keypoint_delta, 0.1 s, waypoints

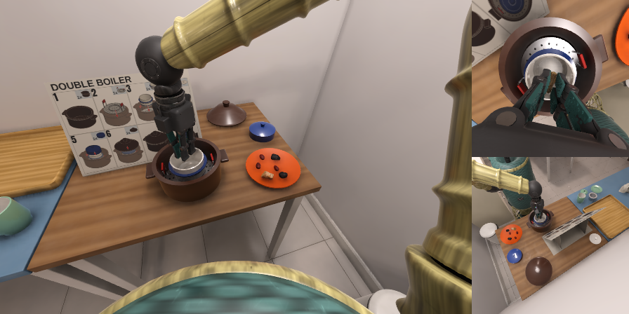R -148 334 374, 0 100 0, 88 0 -47, 12. Head -1 44. Camera 464, 0 69 72, 100 0 0

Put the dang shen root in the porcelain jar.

R500500501505500497496500501
